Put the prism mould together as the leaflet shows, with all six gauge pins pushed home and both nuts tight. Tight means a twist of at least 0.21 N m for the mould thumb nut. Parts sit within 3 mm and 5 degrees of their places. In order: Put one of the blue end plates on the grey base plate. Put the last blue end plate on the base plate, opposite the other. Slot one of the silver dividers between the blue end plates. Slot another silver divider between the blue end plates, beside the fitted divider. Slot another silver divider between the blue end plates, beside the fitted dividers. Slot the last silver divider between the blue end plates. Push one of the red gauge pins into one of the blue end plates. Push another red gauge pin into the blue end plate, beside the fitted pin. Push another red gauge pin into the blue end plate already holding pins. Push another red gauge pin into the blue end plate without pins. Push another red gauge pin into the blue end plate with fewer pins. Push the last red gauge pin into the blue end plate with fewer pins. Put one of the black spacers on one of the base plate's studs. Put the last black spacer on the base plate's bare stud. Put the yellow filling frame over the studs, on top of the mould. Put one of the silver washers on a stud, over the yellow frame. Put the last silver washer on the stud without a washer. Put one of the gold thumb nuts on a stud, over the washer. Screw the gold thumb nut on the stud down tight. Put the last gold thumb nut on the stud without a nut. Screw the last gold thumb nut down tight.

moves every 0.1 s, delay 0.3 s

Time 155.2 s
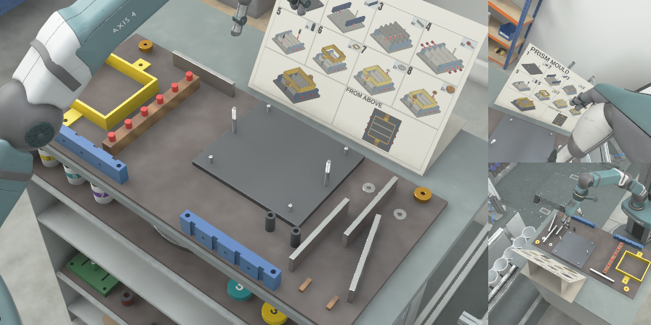C548 R506686492500600501584500554096t515488623i521606624m504606625e422682432

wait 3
Re497494498
hold
Re494489496
Re493487495
R500500500e493484495
Re493485495
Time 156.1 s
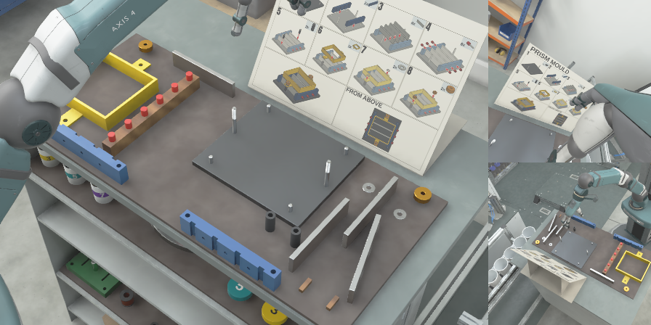C548 R506686492499600501584500554096t515488623i521606624m504606625e421680431

Re493484495
Re493483495
Re493482495
Re493481495
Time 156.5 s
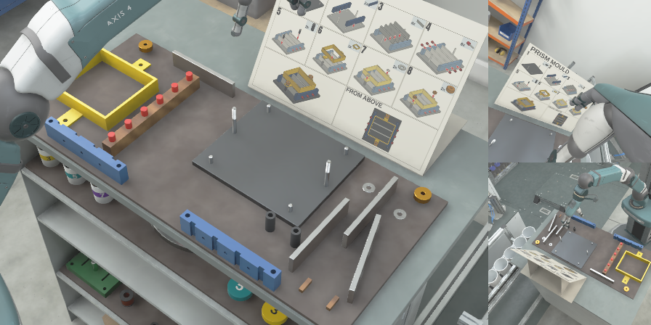C548 R506686492499600501584500554096t515488623i521606624m504606625e418674430

Re493480495
Re493479495
Re494478496
Re494478496
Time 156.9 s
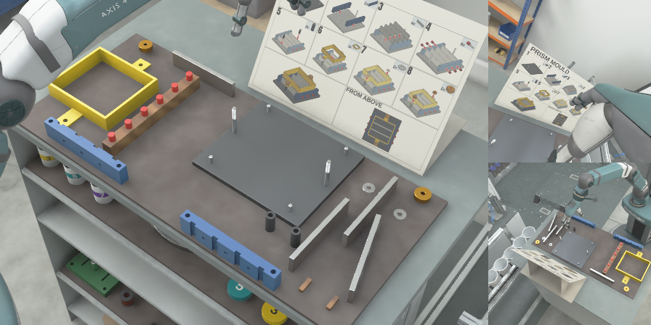C548 R506686492499600501584500554096t515488623i521606624m504606625e415667428

Re495477496
Re495477497
R500501500e496477497
Re496477497
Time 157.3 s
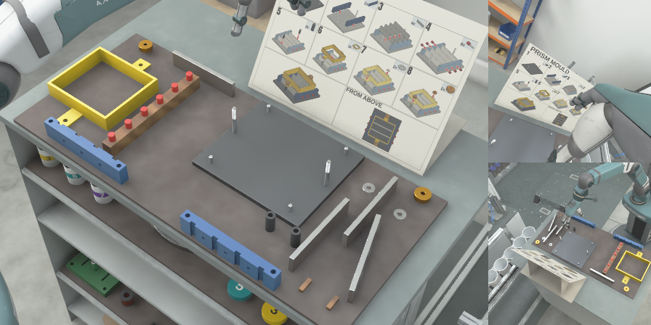C548 R506686492500600501584500554096t515488623i521606624m504606625e413658426

Re497477498
Re497477498
Re498477499
Re499477499
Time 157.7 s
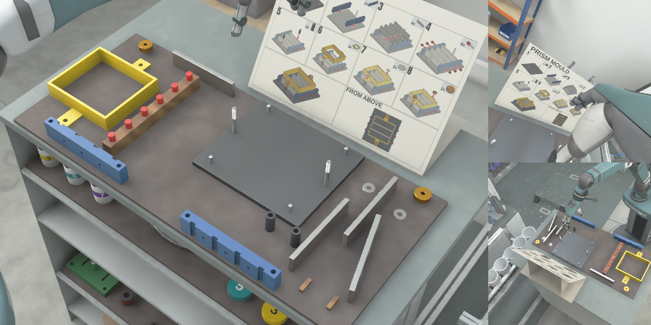C548 R506686493499600501584500554096t515488623i521606624m504606625e411648425

Re499478499
Re500479500
Re500479500
Re500479500
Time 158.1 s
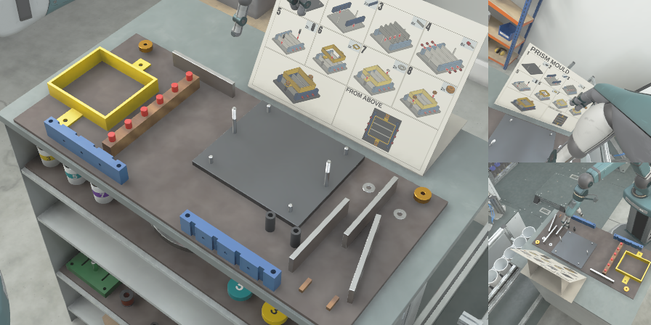C548 R506686493500600501584500554096t515488623i521606624m504606625e410638424

Re501479500
Re501479501
Re502479501
Re502480501
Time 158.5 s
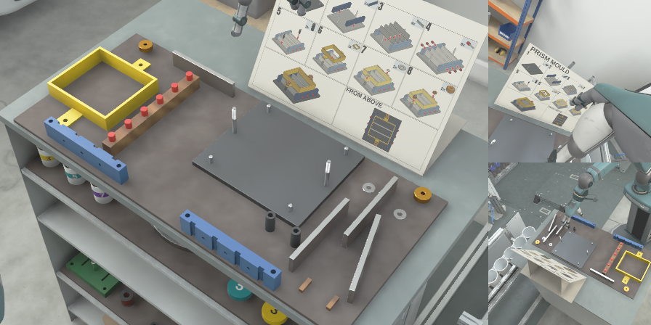C548 R506686493500600501584500554096t515488623i521606624m504606625e410629424

Re502481501
Re503481502
Re503481502
Re503481502
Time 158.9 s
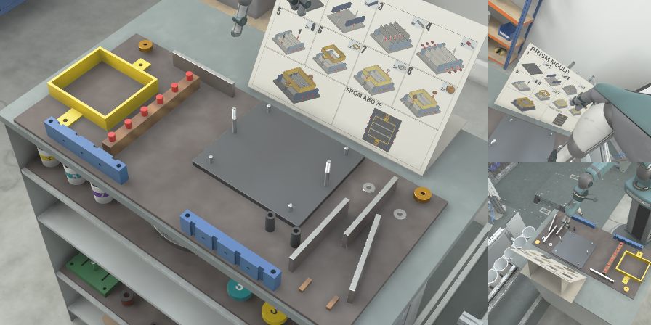C548 R506686492499600501584500554096t515488623i521606624m504606625e411620425

R500500499e504481502
Re504481503
Re504482503
Re504483503
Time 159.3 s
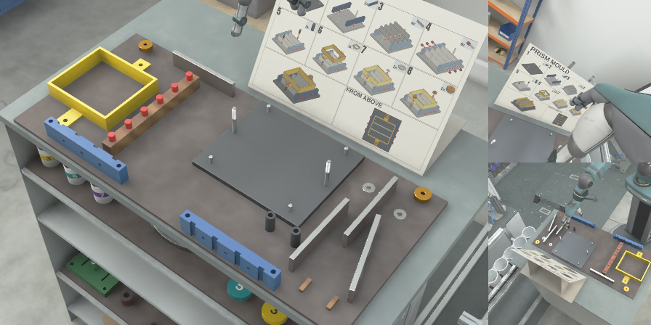C548 R506686492499600501584500554096t515488623i521606624m504606625e413612426

Re505483503
Re505483504
Re505483504
Re505483504
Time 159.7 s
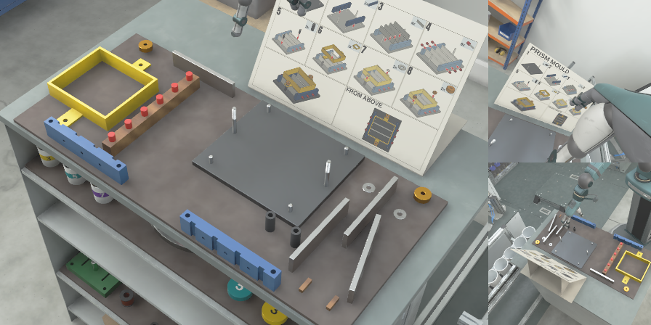C548 R506686492499600501584500554096t515488623i521606624m504606625e414604427

R500499500e505485504
Re504488503
Re504490503
Re504491502
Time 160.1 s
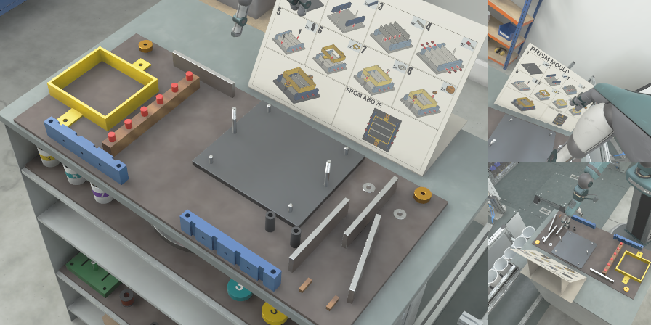C548 R506686492500600501584500554096t515488623i521606624m504606625e417597429

Re503492502
Re503493502
Re502493502
hold
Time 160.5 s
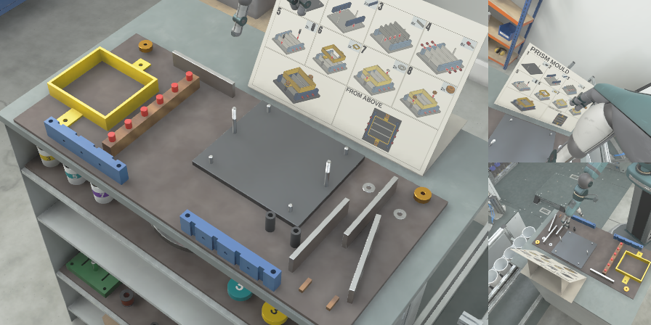C548 R506686492500600501584500554096t515488623i521606624m504606625e419593430

Re502496501
hold
R500499500
Re501498501
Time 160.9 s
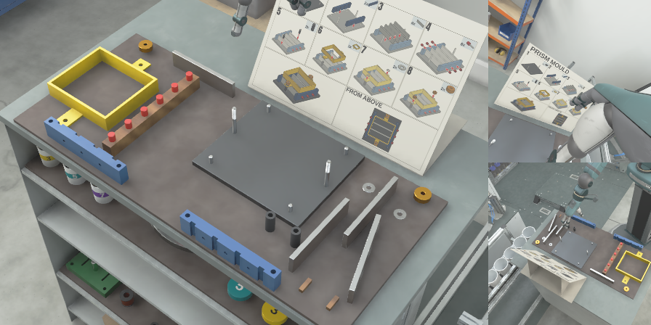C548 R506686492500600501584500554096t515488623i521606624m504606625e420590431

hold
hold
hold
hold
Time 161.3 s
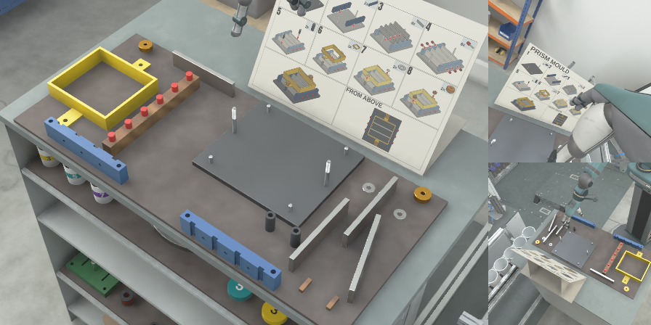C548 R506686492499600501584500554096t515488623i521606624m504606625e420589431

Rt518509501m500488500
Rt520515501i501491502m500480501
Rt517520501i501480504m499482501
Rt509519499i503480504m499481498
Rt505516498i502480501m500481496
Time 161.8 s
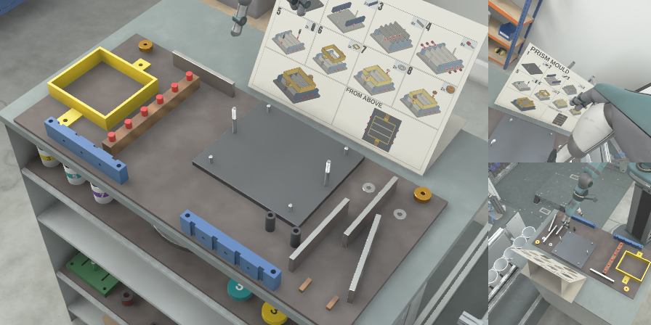C548 R506686492500600501584500554096t520490624i521606624m504603625e420589431

Rt504509498i500480499m501481495
Rt504504499i498480498m501482494
Rt506501499i498481496m501483492
Rt508500498i498481494m501484491
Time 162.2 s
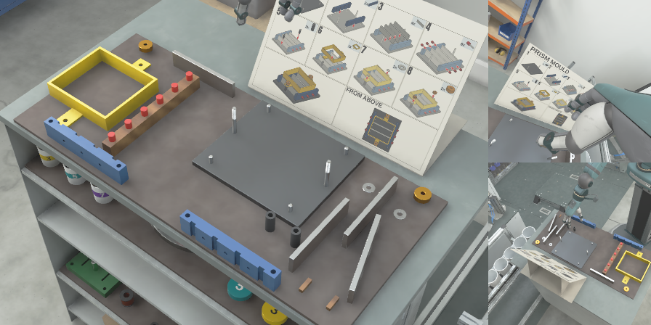C548 R506686492500600501584500554051t538514624i524582629m503577624e420589431

Rt509501498i498482494m501485490
Rt510500497i499486493m500487489
Rt510501497i499491494m501488488
R498502501t509501496m501489487
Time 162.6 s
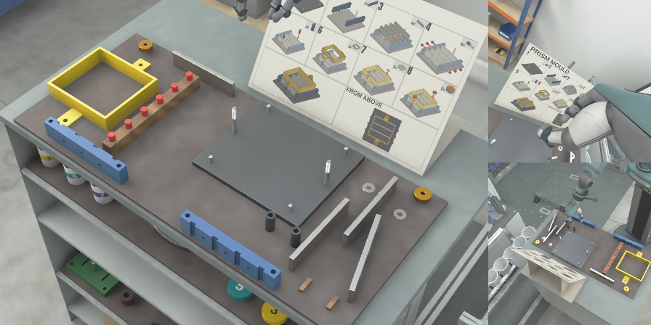C548 R506686492500600501584500554023t545518622i522556624m505554615e420589431

R487512504500498500500t509501496i500496495m500490486
R474524508500496501500t509501496i500496495m500492486
R460534510500495501500t509501496m500494487
R452540510500494501500t507501496i500499499m500497489
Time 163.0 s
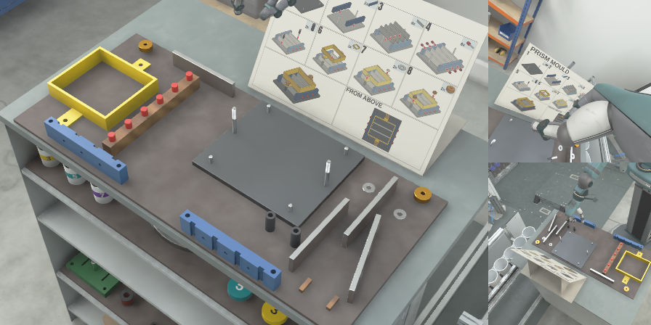C548 R506686492500600501584500554006t557519618i520542616m505537600e420589431

R446542508500493501500t505501497m500500492
R443541505500493502500t505501497m500502494
R441539501500493502500t504501498m500502495
R440536497499492502500m500503495
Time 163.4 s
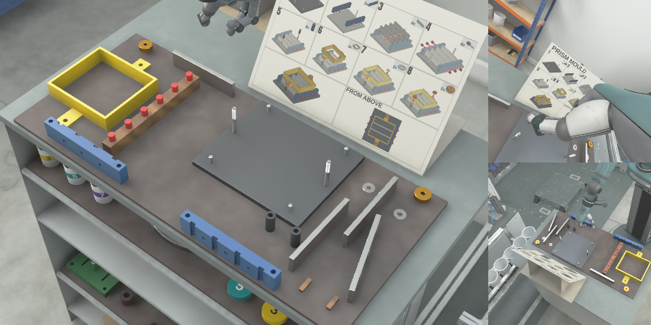C548 R491699496499600501580501560000t568520613i520538612m506529582e418589434

R438533493499492502500m500503495
R437531489500492502500m500503495
R437528484500492502500m500503496
R437524481500492502500m500503496
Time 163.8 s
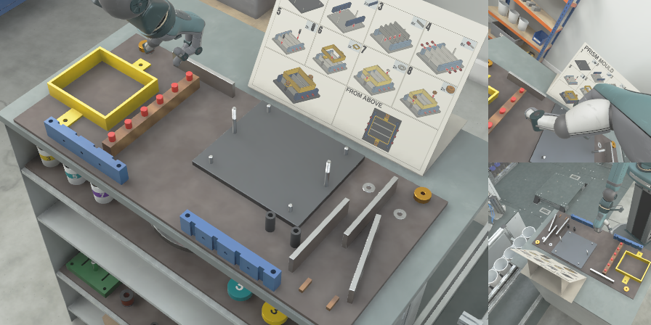C548 R467716497497600500573503568000t574521610i520538612m506531575e415590439

R437519483500491502500m500504496
R437515489500489502500m500504496
R444509501500488502500m500503497
R453503512500488502500
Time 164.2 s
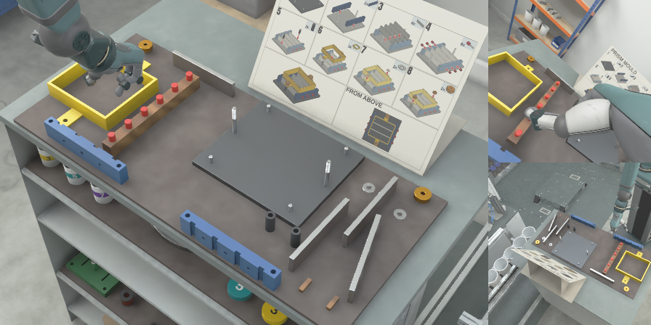C548 R440728490495600499564504576001t574521610i520538612m506536568e410590445

R463500515500490502500m500501499
R472500512500493501500
R483500508501496501500
hold
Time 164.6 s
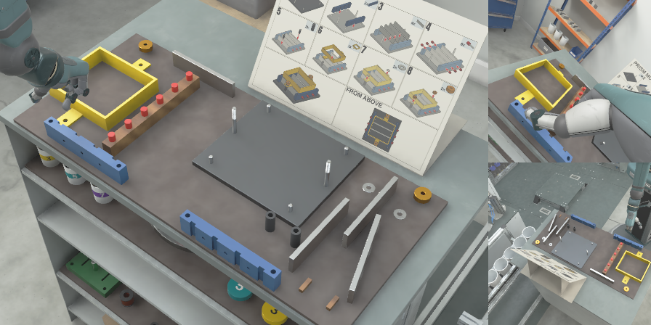C548 R418732489494600498551505586003t574521610i520538612m506540564e403591451

R498499501
hold
hold
B500500494
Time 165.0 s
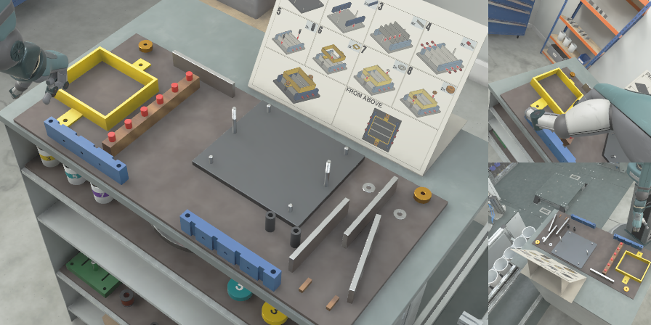C548 R410732492493600498545505589003t574521610i520538612m506540564e399591453

B500500484
B500500471
R501500500 B500500459
B500500449
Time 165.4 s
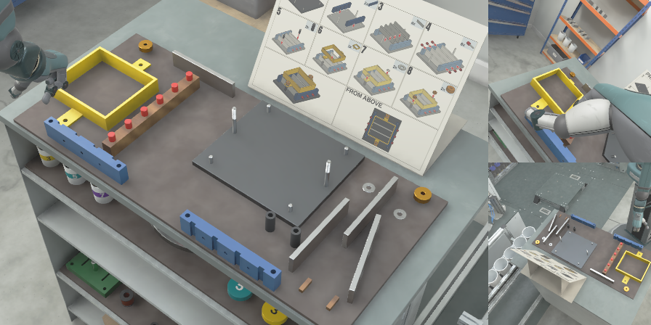C548 R410732492493600498545505589003t574521610i520538612m506540564e399591453

R501500499 B500500441
B500500433
B500500427
B500500423
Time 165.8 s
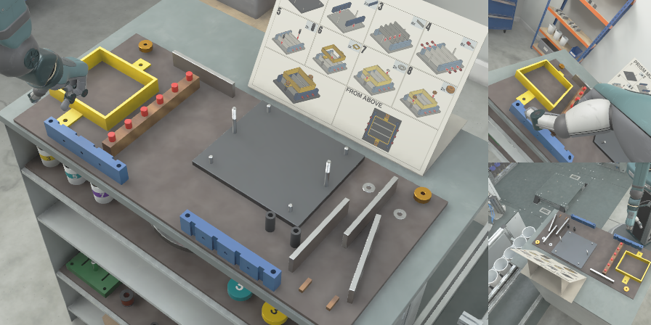C548 R421732487493600499555505583003t574521610i520538612m506540564e405591449

B500500421
B500500420
B500500422
B500500425
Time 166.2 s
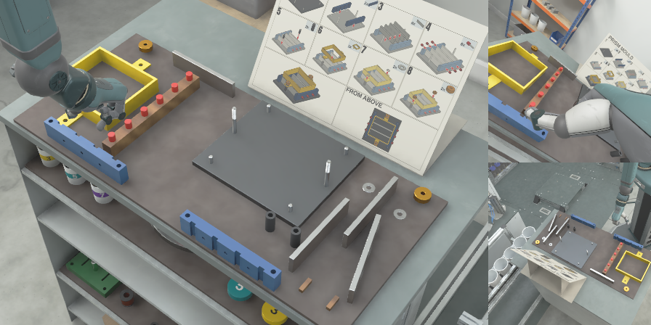C548 R439732473493600500571505570003t574521610i520538612m506540564e416591439

B500500430
B500500437
B500500446
B500500455
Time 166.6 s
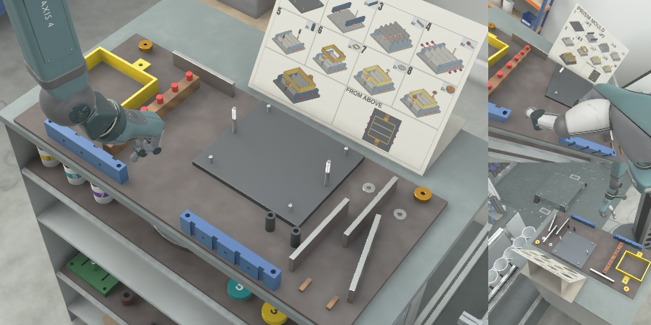C548 R455732454493600502585505552003t574521610i520538612m506540564e424591426

R500500500 B500500466
B500500478
B500500490
R500500501 B507500497
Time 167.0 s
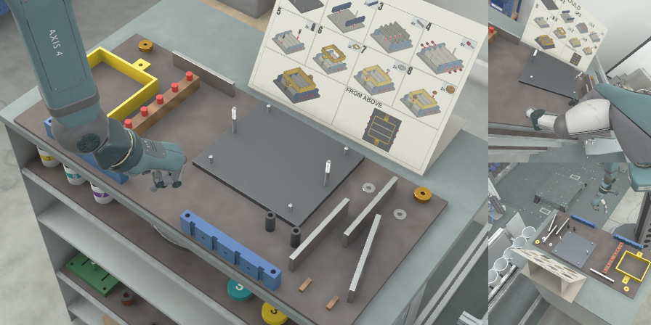C548 R464732438493600503593505537003t574521610i520538612m506540564e429591416

B520500500
B536500501
R504501499500500501500 B548500501
B555500501
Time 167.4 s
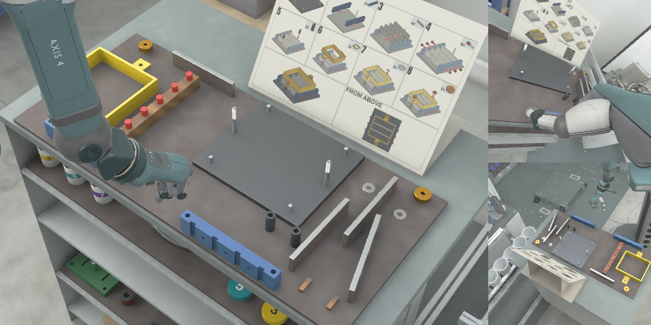C548 R466732434493600503594505533003t574521610i520538612m506540564e430591413

R500500500 B555500501
B550500501
B539500500
B524500500
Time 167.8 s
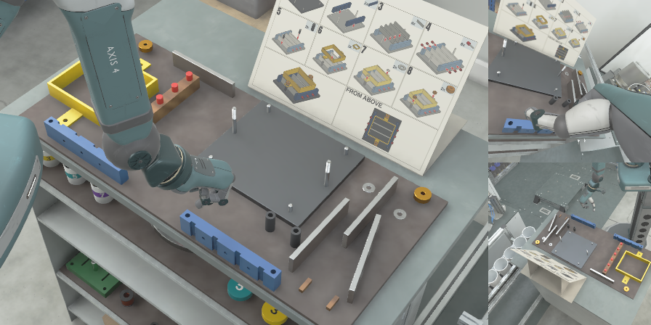C548 R484732431493600503594506533003t574521610i520538612m506540564e448591410

B509500501
B501500507
B500500515
B502500525
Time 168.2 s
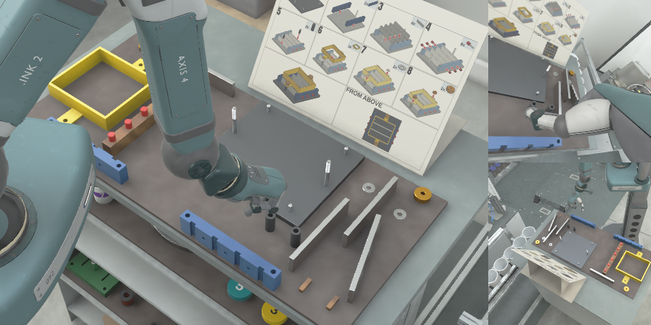C548 R502732427492600503594506533003t574521610i520538612m506540564e465591407

B503500534
R500500500 B504500543
B505500551
R499500501 B505500559
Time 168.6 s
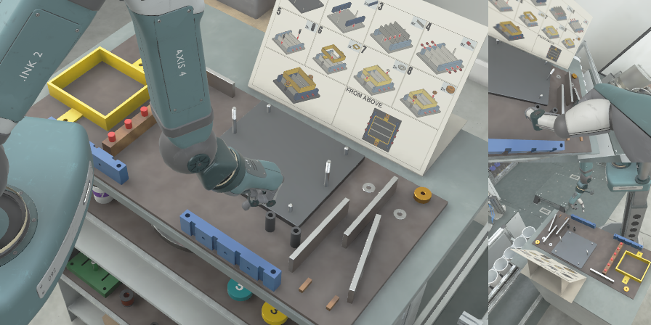C548 R500732431493600503593506537003t574521610i520538612m506540564e465591409

B506500565
B507501570
B507501575
B507501579
